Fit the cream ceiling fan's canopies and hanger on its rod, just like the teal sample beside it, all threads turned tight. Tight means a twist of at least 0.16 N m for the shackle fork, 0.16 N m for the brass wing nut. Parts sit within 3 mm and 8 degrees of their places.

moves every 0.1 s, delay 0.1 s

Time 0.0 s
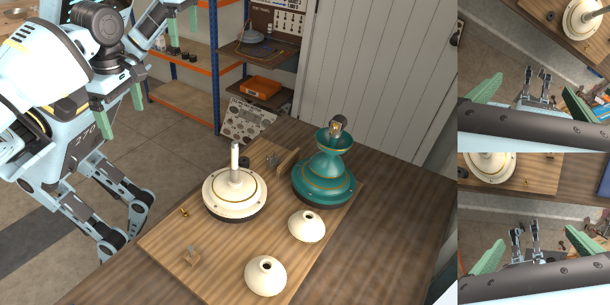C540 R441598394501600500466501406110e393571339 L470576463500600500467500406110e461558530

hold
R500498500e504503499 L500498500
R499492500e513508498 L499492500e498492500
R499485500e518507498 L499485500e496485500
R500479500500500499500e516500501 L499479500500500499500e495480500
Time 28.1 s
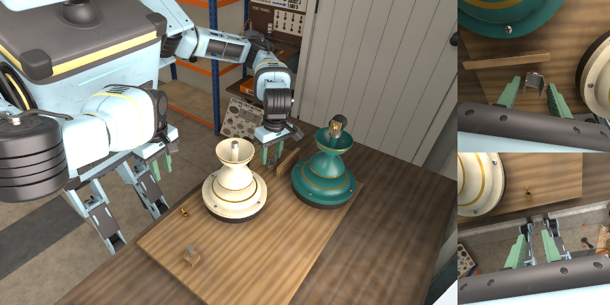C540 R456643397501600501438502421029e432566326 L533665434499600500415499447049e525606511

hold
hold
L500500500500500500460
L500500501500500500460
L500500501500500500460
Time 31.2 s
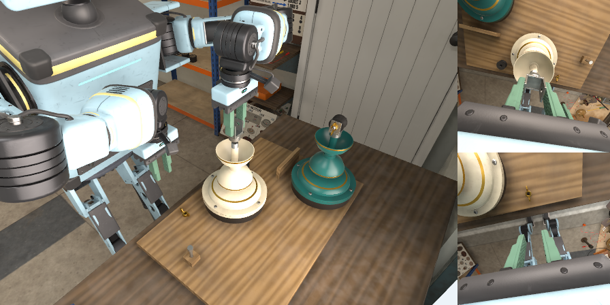C540 R456643397501600501438502421029e432566326 L503610400500600501438500422033e534570469

L500500500500500500500
L500501500
L500504501
L501508501
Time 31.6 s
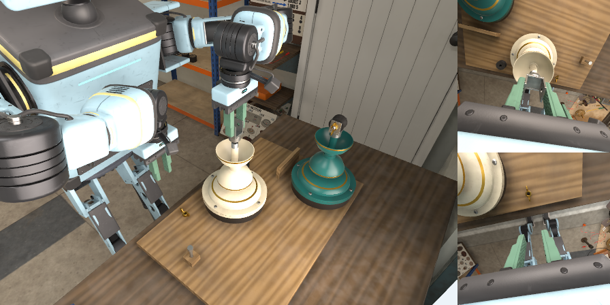C540 R456643397501600501438502421029e432566326 L503611401500600501438500422033e534570470

L501509501
L500508500
L500506500
L500505500
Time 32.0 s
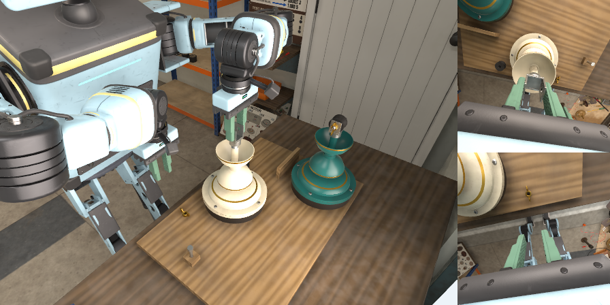C540 R456643397501600501438502421029e432566326 L504614401500600501438500422033e534572470

L500503500
hold
hold
L500501500500525501500
L500501500500550501500
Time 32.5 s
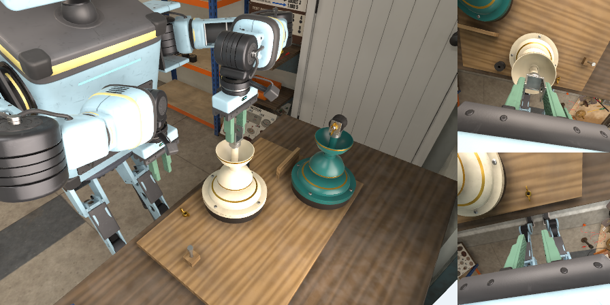C540 R456643397501600501438502421029e432566326 L503615401499600501434500425033e534573470

L500501500500559500500e500503498
L500501500501560500500
L500501500501560500500
L500501500501560500500
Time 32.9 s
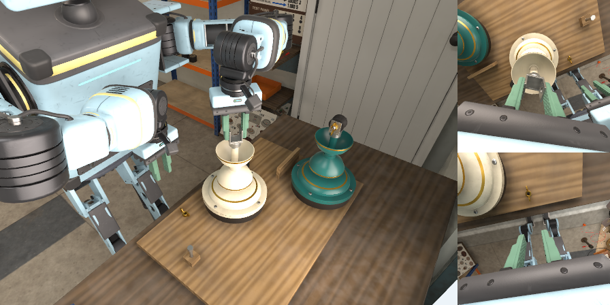C540 R456643397501600501438502421029e432566326 L503615401500600501400500502033e534575469

L500501500501560500500e500503499
L500501500501560500500
L500501500501560500500
L500501500501560500500
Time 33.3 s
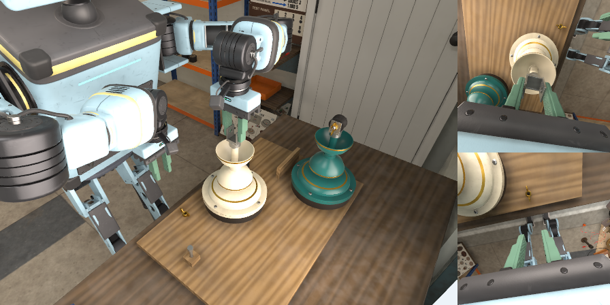C540 R456643397501600501438502421029e432566326 L503615401500600500440500580033e534577469

L500501500500559500500e500502500
L500501500500557500500
L500501501500557499500
L500501501500556500521
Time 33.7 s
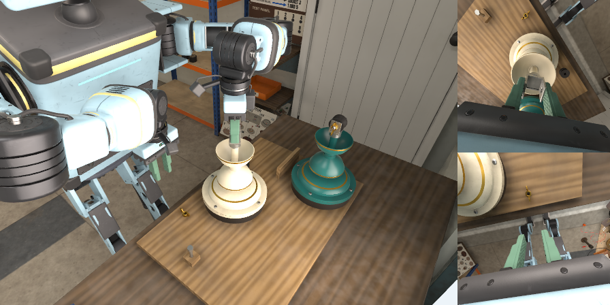C540 R456643397501600501438502421029e432566326 L503615401500600500522500597033e534578469

L500501500500538500500
L500501500500515499500
hold
L499499500500498500500e500495501
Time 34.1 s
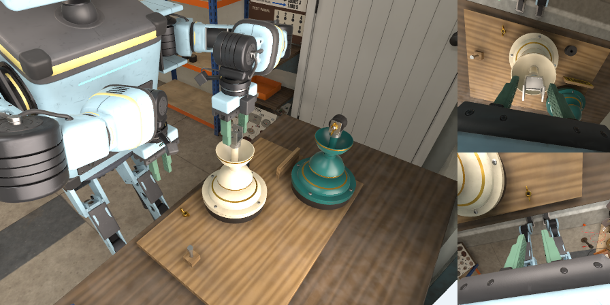C540 R456643397501600501438502421029e432566326 L503615401501600500563500578054e534580469

L499499500500481500500e500477505
L500500500500458500500e499470506
L501500500500445500500
L501499499500441500500e499491501
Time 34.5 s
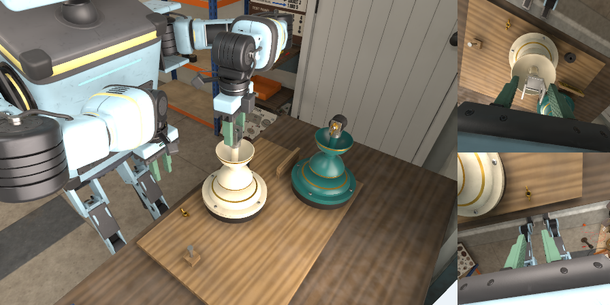C540 R456642397501600501438502421029e432565326 L503615401501600500526500597054e534571470

L501500499500440500500
L500500499500440500500
L500501500500441500500e499493500
L500500500500441500500
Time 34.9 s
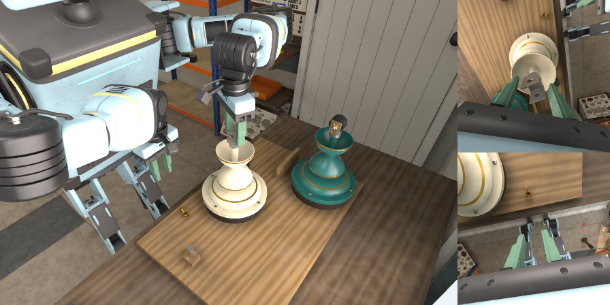C540 R456643397501600501438502421029e432566326 L503615401500600501441499581054e533568470

L501499500500440500500
L501500500500440500500e499493501
L501500500500440500500
L500500500500440500500
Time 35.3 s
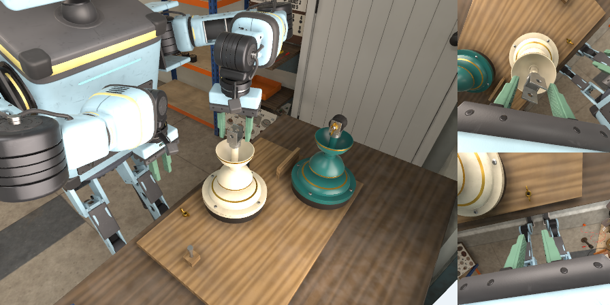C540 R456643397501600501438502421029e432566326 L503615401500600501400500504054e533566471

L500500500500441500500e499493502
L500499500500442500500
L500500500500458500500
L500500500500482500460
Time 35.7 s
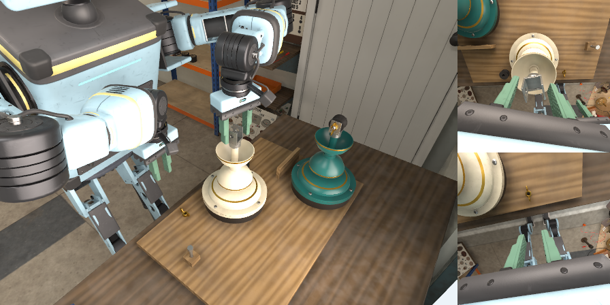C540 R456643397501600501438502421029e432566326 L503615401499600501431500427054e533563471

L500500500500496500460
L500500500500500500460
L500500500500500500464
hold
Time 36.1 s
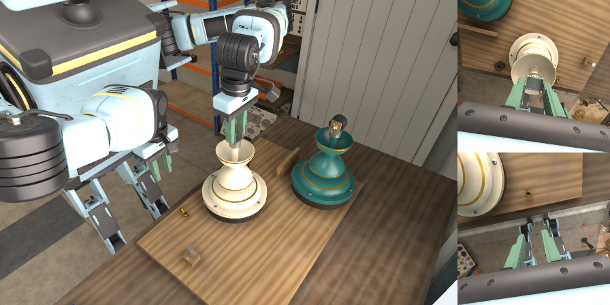C540 R456643397501600501438502421029e432566326 L504615401499600501438500422032e533563471

hold
L500500500500526500500
L499500500500551500500e501504499
L499500500500559500500
L499500501500559500500
